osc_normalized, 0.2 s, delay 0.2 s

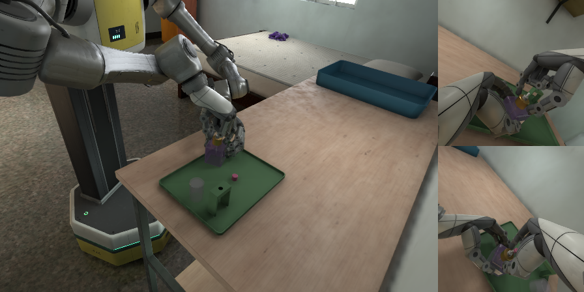R 535 -189 87, 1 -2 -100, 100 3 0, 18, tips 15 27 133, 16 73 135, 7 49 67, -11 46 60. L 537 -178 50, -12 -92 -37, -99 13 0, 47, tips 13 -17 134, 25 -80 136, 7 -79 135, -11 -78 131. Camera 702 -732 478, -23 77 -59, 94 34 8

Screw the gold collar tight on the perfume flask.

[-0.002, 0.006, 0.003, 0.004, -0.001, 0.525, 0.63, -0.003, -0.010, 0.004, 0.000, 0.000, 0.000, -0.006, 0.000, 0.031, 0.000, -0.010, 0.022, 0.000, -0.001, 0.000, 0.000, 0.000, 0.000, 0.38, 0.000, 0.000, 0.000, 0.000, 0.000, 0.000, 0.000, 0.000, 0.000, 0.000, 0.000, 0.000]
